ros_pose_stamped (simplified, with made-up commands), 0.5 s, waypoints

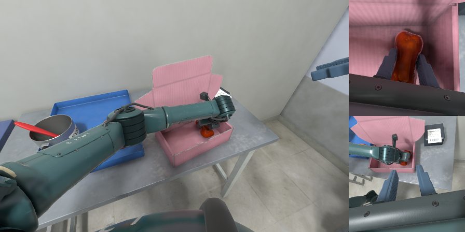R 494 -229 375, 43 63 -65, 82 -57 -1, 34. L 608 -3 41, 44 22 -87, 46 -89 1, 38. Base. Camera 110 19 531, 72 17 -68, 23 -97 0
right_pose: {position: {x: 0.4939, y: -0.2291, z: 0.3746}, orientation: {x: -0.805, y: -0.417, z: -0.372, w: 0.197}}
right_gripper: {position: 0.0341}
left_pose: {position: {x: 0.6076, y: -0.0026, z: 0.0410}, orientation: {x: -0.939, y: -0.232, z: -0.248, w: 0.053}}
left_gripper: {position: 0.0383}
base: {forward: 0.0000, left: 0.0000, turn_left: 0.000}

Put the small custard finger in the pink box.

left_pose: {position: {x: 0.6068, y: -0.0032, z: 0.0273}, orientation: {x: -0.939, y: -0.231, z: -0.248, w: 0.053}}
left_gripper: {position: 0.0584}
base: {forward: 0.0002, left: 0.0001, turn_left: 0.000}
